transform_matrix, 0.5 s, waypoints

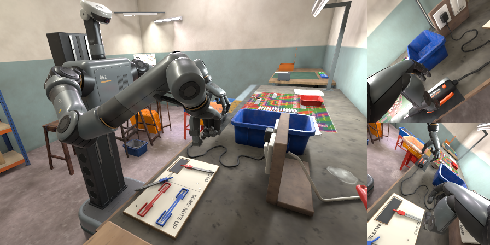R 644 -202 110, 0 -2 -100, 16 99 -2, 10, tips 17 28 107, 26 65 109, 6 44 75, -13 40 67. L 574 164 86, 0 0 -100, -99 10 0, 66, tips 17 -6 124, 27 -88 125, 6 -88 125, -13 -41 67. Base. Camera 816 -664 370, -42 83 -37, 90 43 -5
right matrix: -0.987 0.162 0.000 0.644 0.162 0.987 -0.018 -0.202 -0.003 -0.018 -1.000 0.110; gripper: 0.010; thumb: 0.017 0.028 0.107; index: 0.026 0.065 0.109; middle: 0.006 0.044 0.075; ring: -0.013 0.040 0.067
left matrix: -0.102 -0.995 -0.001 0.574 -0.995 0.102 0.004 0.164 -0.003 0.001 -1.000 0.086; gripper: 0.066; thumb: 0.017 -0.006 0.124; index: 0.027 -0.088 0.125; middle: 0.006 -0.088 0.125; ring: -0.013 -0.041 0.067
base: 0.000 0.000 0.000

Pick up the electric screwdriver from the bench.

right matrix: -0.987 0.162 0.000 0.644 0.162 0.987 -0.018 -0.201 -0.003 -0.018 -1.000 0.110; thumb: 0.018 0.027 0.107; ring: -0.013 0.041 0.067
left matrix: -0.102 -0.995 0.000 0.572 -0.995 0.102 0.003 0.163 -0.003 0.001 -1.000 0.028; thumb: 0.017 -0.005 0.124
